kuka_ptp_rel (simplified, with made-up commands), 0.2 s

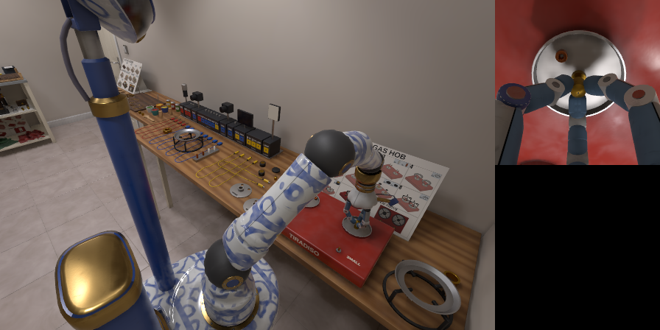R joints 22 35 25 92 -24 55 -165, 571 -64 92, 5 -9 -99, -100 5 -6, 9, tips 0 -13 146, 11 9 146, -10 6 146. Torso joints 529. Base. Camera -114 -292 731, 51 65 -56, 79 -61 1

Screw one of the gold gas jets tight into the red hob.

PTP_REL {A1 -0.12, A2 0.17, A3 -0.08, A4 0.14, A5 -0.13, A6 -0.28, A7 0.19}
GRIP(0.0)
